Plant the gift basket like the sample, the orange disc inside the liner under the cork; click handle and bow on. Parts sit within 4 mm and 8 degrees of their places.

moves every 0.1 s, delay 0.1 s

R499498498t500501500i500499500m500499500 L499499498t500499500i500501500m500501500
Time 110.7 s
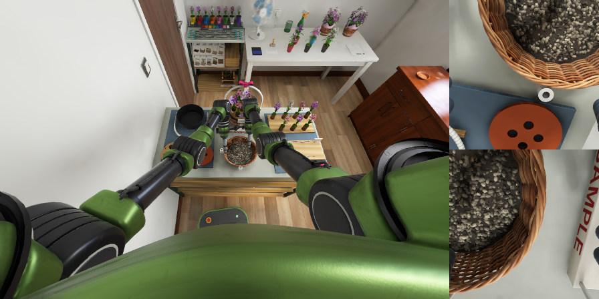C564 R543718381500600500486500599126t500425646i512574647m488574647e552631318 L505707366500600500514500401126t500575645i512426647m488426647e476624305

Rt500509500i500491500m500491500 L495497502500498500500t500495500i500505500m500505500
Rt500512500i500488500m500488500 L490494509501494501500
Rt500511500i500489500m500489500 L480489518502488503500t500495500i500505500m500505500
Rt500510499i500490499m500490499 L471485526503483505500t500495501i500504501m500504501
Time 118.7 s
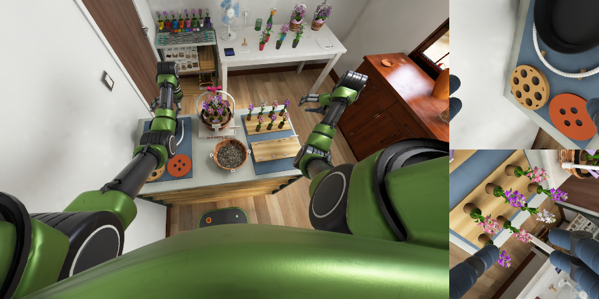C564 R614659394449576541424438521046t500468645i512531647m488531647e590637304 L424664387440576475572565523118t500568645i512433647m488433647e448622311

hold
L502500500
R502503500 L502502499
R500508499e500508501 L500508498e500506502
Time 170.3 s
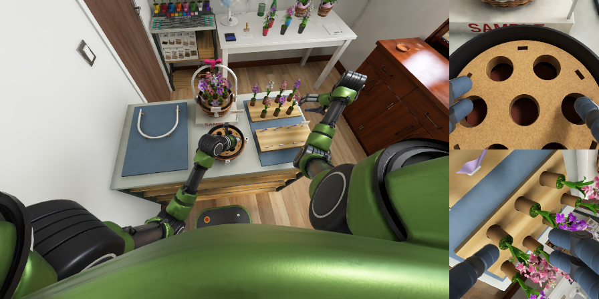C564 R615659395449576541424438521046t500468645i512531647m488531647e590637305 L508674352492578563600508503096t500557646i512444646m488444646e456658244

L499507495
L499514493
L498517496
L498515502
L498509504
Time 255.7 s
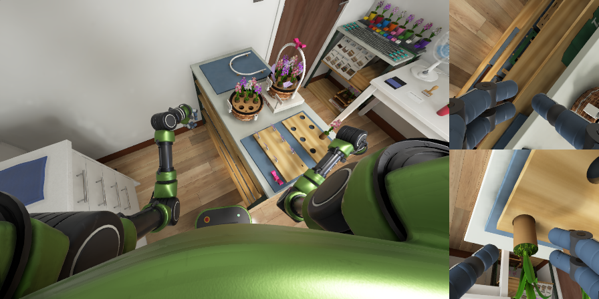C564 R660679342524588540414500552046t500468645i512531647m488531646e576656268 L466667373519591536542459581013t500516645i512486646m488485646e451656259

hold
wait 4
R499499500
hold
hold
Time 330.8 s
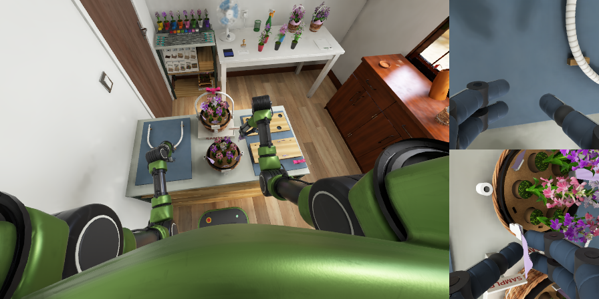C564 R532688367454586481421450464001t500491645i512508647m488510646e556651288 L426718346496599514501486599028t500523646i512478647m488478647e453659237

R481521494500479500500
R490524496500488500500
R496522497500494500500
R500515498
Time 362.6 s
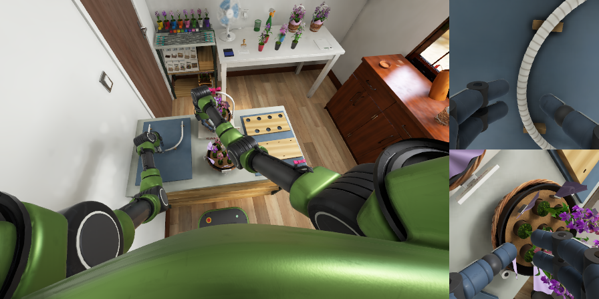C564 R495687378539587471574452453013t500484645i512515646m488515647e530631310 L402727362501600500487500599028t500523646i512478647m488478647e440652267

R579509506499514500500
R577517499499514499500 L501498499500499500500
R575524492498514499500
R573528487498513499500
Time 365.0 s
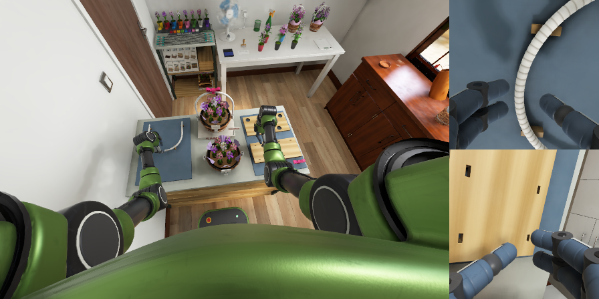C564 R567713367522585452542447426013t500484645i512515646m488515647e562649294 L401727363500600500486500599028t500523646i512478647m488478647e438652268

L503512497
L504517497
L503518497
L502516498
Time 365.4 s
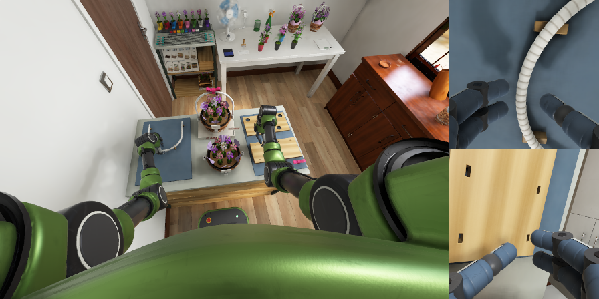C564 R567713367522585452542447426013t500484645i512515646m488515647e562649294 L402732362500600500486500599028t500523646i512478647m488478647e438652269

L501513498
L501508499
hold
hold
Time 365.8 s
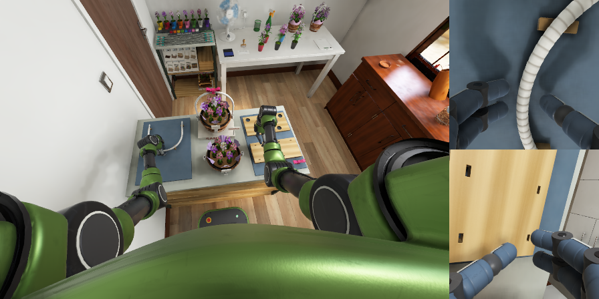C564 R568713367522585452542447426013t500484645i512515646m488515647e562649294 L402735362500600500486500599028t500523646i512478647m488478647e438651270

L500499499
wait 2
Rt500491500i500509500m500509500 Lt500494500i500506500m500505500
hold
Rt500492500 Lt500494500m500505500
Lt500494500i500506500m500505500
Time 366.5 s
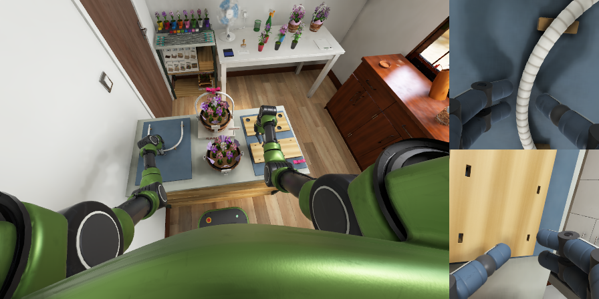C564 R567713367522585452542447426029t500477645i512522646m488522647e562649294 L402735362500600500486500599018t500518646i512483647m488482647e438651270

Lt500494500i500506500m500505500
Lt500494500i500506500m500505500
Lt500494500i500506500m500505500
Lt500499499i500501499m500505500
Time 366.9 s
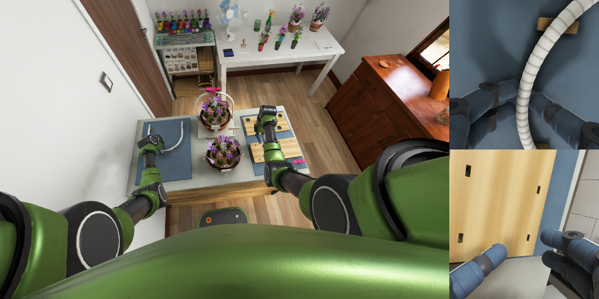C564 R567713367522585452542447426031t500475645i512524646m488524647e562649294 L402735362500600500486500599008t500512647i512488648m488487647e438651270

Lt500494498i500505498m500503499
Lt500486493i500511495m500509496
Lt500478488i500517492m500515492
Lt500476487i500519491m500517492
R500497498502500501500 L500494499t500478488m500517492
R498494496504501504500 L500485499
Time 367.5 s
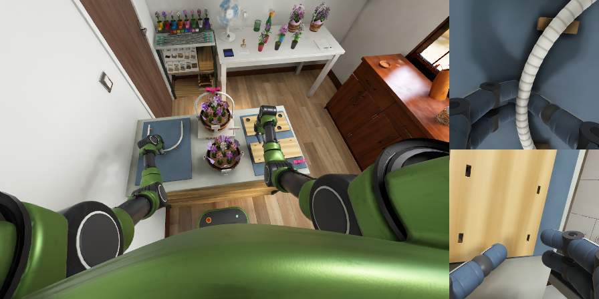C564 R567713367522585452542447426031t500475645i512524646m488524647e562649294 L402735362500600500486500599004t500510645i512489647m488488646e438651270

R495488492509503507500 L501476499500501501500
R491481487514505512500 L501470498
R488472482520506516500 L503465498500504504500
R485466477524507520500 L505461498500508510500
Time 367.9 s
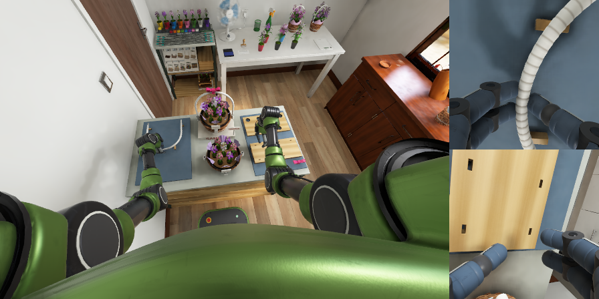C564 R565709365512591462544460420031t500475645i512524646m488524647e564654282 L402728362499600500487500599004t500510645i512489647m488489646e440653266

R483461474527508522500 L510457496499514517500
R482459472528509524500 L515452495498518522500
R482459473527509523500 L520449493498521526500
R483461475525508521500 L524448492498523527500
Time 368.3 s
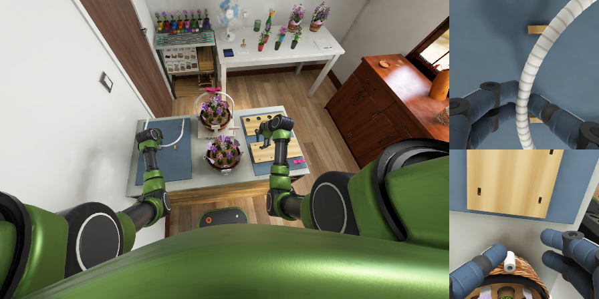C564 R559697357485599492541499409031t500475645i512524646m488524647e563658259 L405713361480598500504500600004t500510645i512489646m488488646e445655261

R486467479521507517500 L526450491498523528500
R489475484516505513500 L528452490498523528500
R493484489510504509500 L530453489498523528500
R496492495505502505500 L532454489498524528500
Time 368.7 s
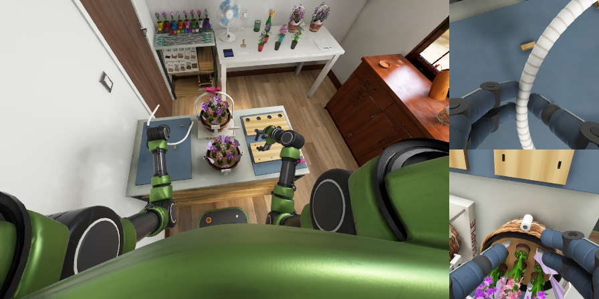C564 R554686352466593516532528409031t500475645i512524646m488524647e560658243 L413696359450586508529509595004t500510645i512489646m488488646e450657252

L534455489498524527500
L534457489498524527500
L535458488498523527500
L535459488497523528500
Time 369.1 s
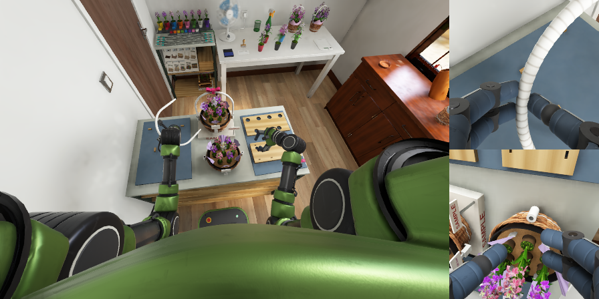C564 R553685351464591519530531410031t500475645i512524646m488524647e559658242 L424680356429566523550524583004t500510645i512489646m488488646e453658243

L536460487497523527500
L537461488497524527500
L538463489497524527500
L539465490496524527500
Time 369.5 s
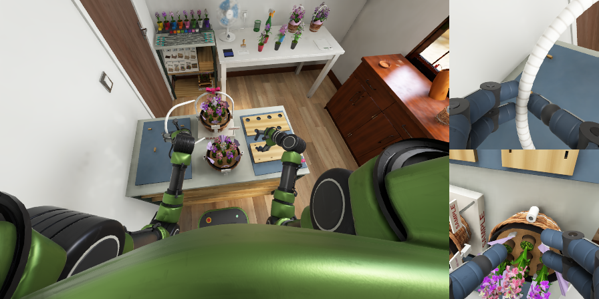C564 R553685351464591519530531410031t500475645i512524646m488524647e559658242 L437666353420543543560546566004t500510645i512489646m488488646e452659236

L541467490496524527500
L543469490496524527500
L546471490496524527500
L548473490496524527500
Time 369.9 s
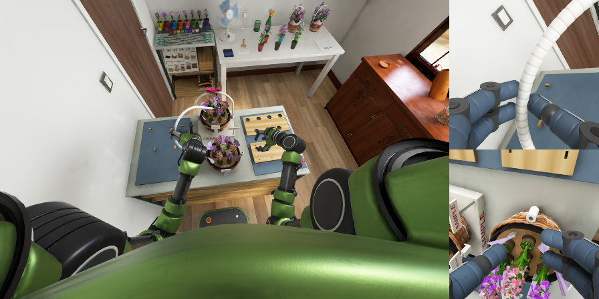C564 R553685351464591519530531410031t500475645i512524646m488524647e559658242 L451654351426520564557568546004t500510645i512489646m488488646e450658232

L551474490495524526500
L553476490495525526500
L556478491495525525500
L559481492495525525500t500480489i500519491m500518491
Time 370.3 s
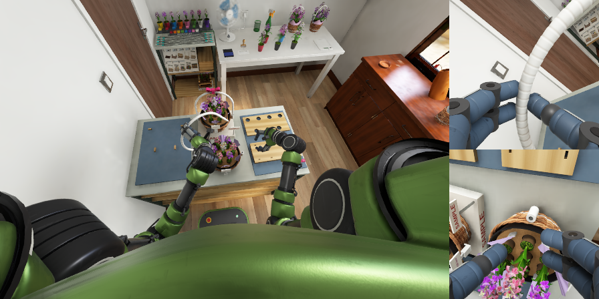C564 R553685351464591519530531410031t500475645i512524646m488524647e559658243 L469645349443504582543586526004t500510645i512489646m488488646e448658231

L561485494495525525500
L562490495494525526500
L557499496493523525500
L550508498492520524500
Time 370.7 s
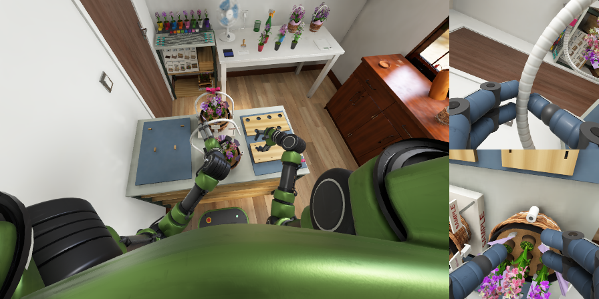C564 R553685351464591519530531410031t500475645i512524646m488524647e559658243 L491640348470497595521597509004t500510645i512489646m488489646e450659235

L536518499493514519500
L521525499495509512500
R499499498 L509530499
L502532499
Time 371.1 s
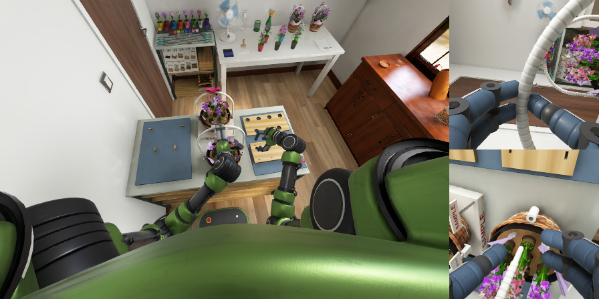C564 R553685351464591519530531410031t500475645i512524646m488524647e559658242 L503647348486500599501600500004t500510645i512489646m488489646e451659237

L500531498
L499528498
L500521498
hold
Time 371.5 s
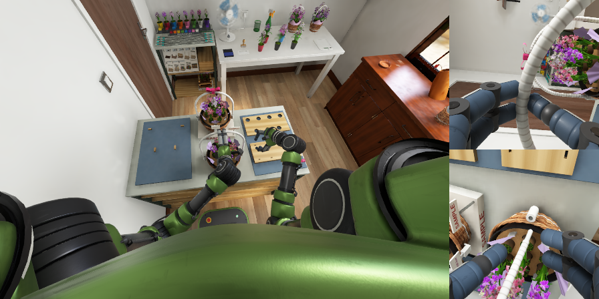C564 R553685351464591519530531410031t500475645i512524646m488524647e559658242 L503657348486501599500600499004t500510645i512489646m488489646e450659235

L500504499
hold
hold
hold
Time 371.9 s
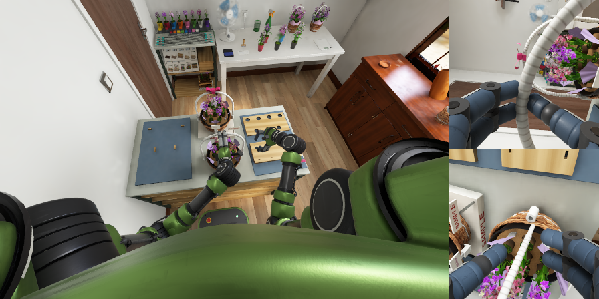C564 R553685351464591519530531410031t500475645i512524646m488524647e559658242 L503659348486501599500600499004t500510645i512489646m488489646e449659235

hold
hold
L499499498
hold
L499499498
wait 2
L501500501502501501500
L503500503503501502500
L503500503503501502500
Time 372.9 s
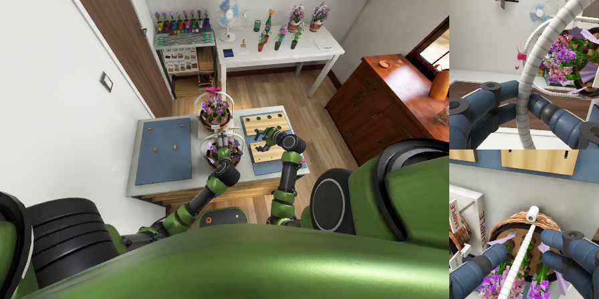C564 R553685351464591519530531410031t500475645i512524646m488524647e559658242 L503659348487500599500600500004t500510645i512489646m488489646e449659235

hold
hold
hold
hold
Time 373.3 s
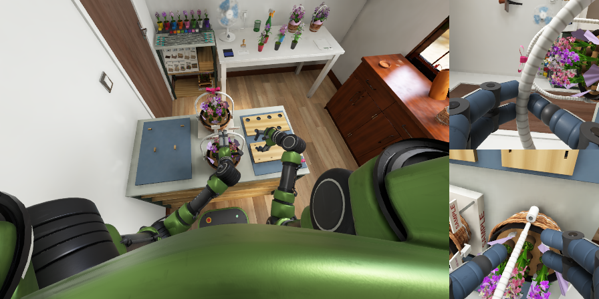C564 R553685351464591519530531410031t500475645i512524646m488524647e559658242 L504659349488498599498600502004t500510645i512489646m488489646e450659235

L505500498
L510501499
L510502499
hold
L500502499t500480490i500520491
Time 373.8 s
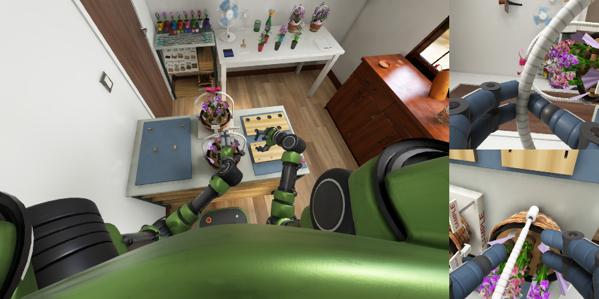C564 R553685351464591519530531410031t500475645i512524646m488524647e559658242 L507660349488498599498600502004t500510645i512489646m488489646e451659237

L497504499
L495505499
L494505499
L495505499
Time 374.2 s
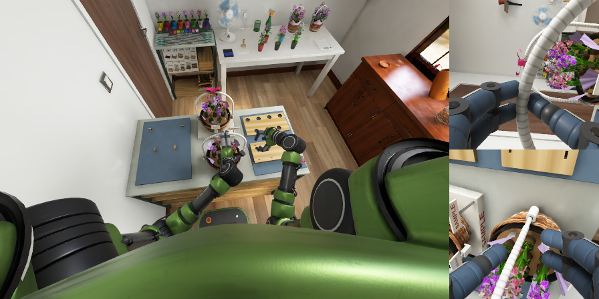C564 R553685351464591519530531410031t500475645i512524646m488524647e559658242 L506661349488498599498600502004t500510645i512489646m488489646e450659236

L496505499
L499505498
L501505498
L501505498
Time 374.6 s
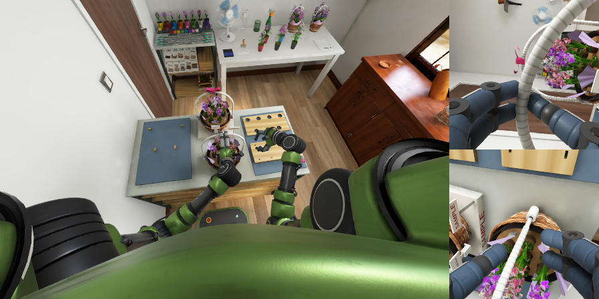C564 R553685351464591519530531410031t500475645i512524646m488524647e559658242 L505663349488497599498600502004t500510645i512489647m488488646e450659236

hold
L499504499t500482491i500521490m500520491
hold
hold
L499500499
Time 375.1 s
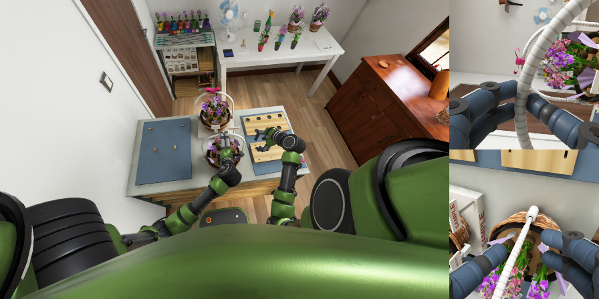C564 R553685351464591519530531410031t500475645i512524646m488524647e559658243 L506663350488497599498600503004t500509644i512488647m488487646e450659236

L499496499
L499492499
L498489499
L496489499
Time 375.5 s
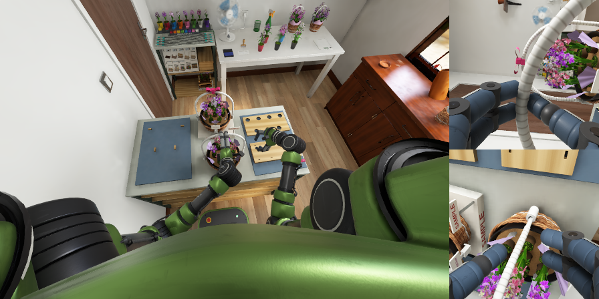C564 R553685351464591519530531410031t500475645i512524646m488524647e559658242 L506661349488498599498600502004t500510645i512489647m488489646e450659236

L494492499
L495494498
hold
hold
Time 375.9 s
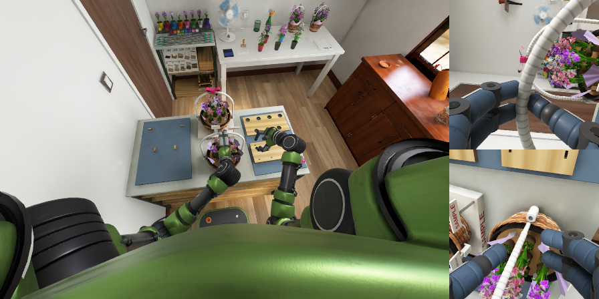C564 R553684351464591519530531410031t500475645i512524646m488524647e559658242 L504659349488498599498600502004t500510645i512489647m488489646e450659235

hold
L499500500501501500500
L499501500
L499501499501501500500
hold
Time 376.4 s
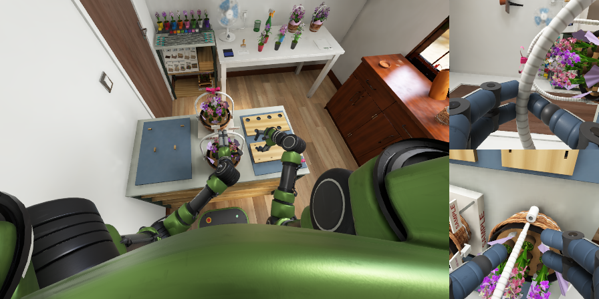C564 R553685351464591519530531410031t500475645i512524646m488524647e559658242 L504659349489497599498600503004t500510645i512489647m488489646e449659235

hold
hold
L506501498
L512501497
L511501497
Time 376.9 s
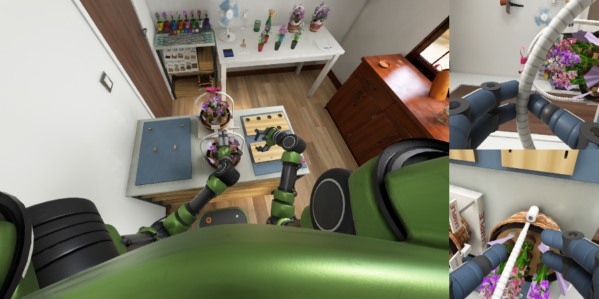C564 R553685351464591519530531410031t500475645i512524646m488524647e559658242 L505660349489497599498600503004t500510645i512489647m488489646e450659235

L506501497
L499502498
L496504499
L495505499
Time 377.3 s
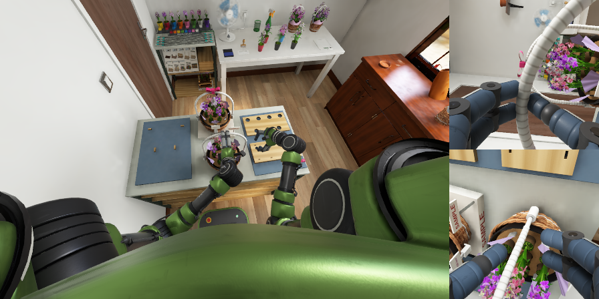C564 R553685351464591519530531410031t500475645i512524646m488524647e559658242 L507660349489497599498600503004t500510645i512489647m488489646e450659236

L495505499
L497505499
L499505499
L500504498
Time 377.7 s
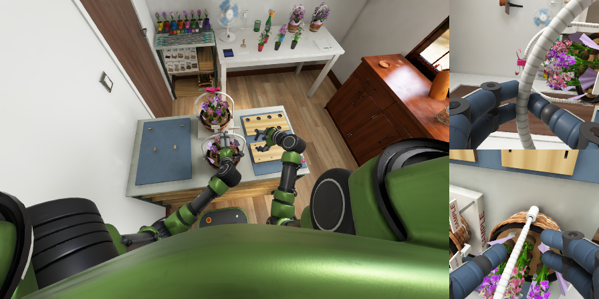C564 R553685351464591519530531410031t500475645i512524646m488524647e559658242 L506662349489497599498600503004t500510645i512489647m488489646e450659235

L500502498
hold
hold
hold
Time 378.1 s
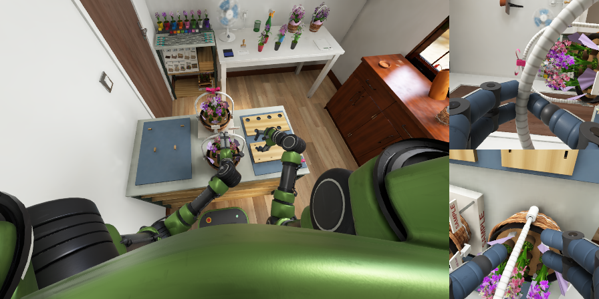C564 R553685351464591519530531410031t500475645i512524646m488524647e559658243 L506663349489496599498600503004t500510645i512489647m488489646e450659235

L499497499
L499492499
L496489499
L494488499
L494492499
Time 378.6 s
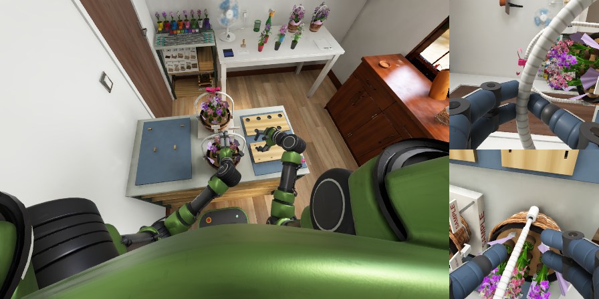C564 R553685351464591519530531410031t500475645i512524646m488524647e559658242 L505660349489497599498600503004t500510645i512489647m488489646e449659235

hold
hold
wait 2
L500500498500499500500
L500500497500497499500
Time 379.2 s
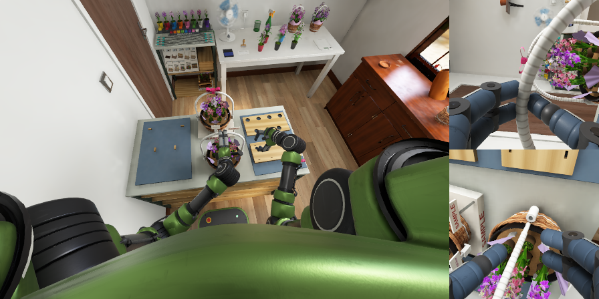C564 R553685351464591519530531410031t500475645i512524646m488524647e559658242 L504659349489497599498600503004t500510645i512489647m488489646e449659235

hold
hold
hold
hold
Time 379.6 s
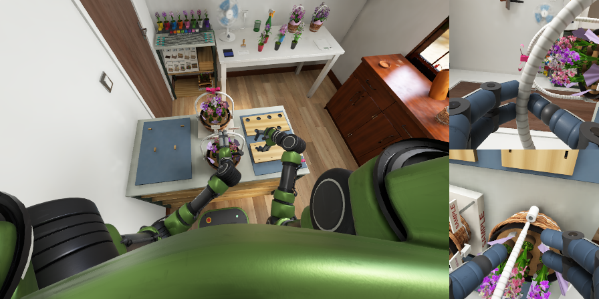C564 R553685351464591519530531410031t500475645i512524646m488524647e559658242 L504659349486497599499600503004t500510645i512489647m488489646e450659235

L505500497
L510501496
L509501497
L504501498
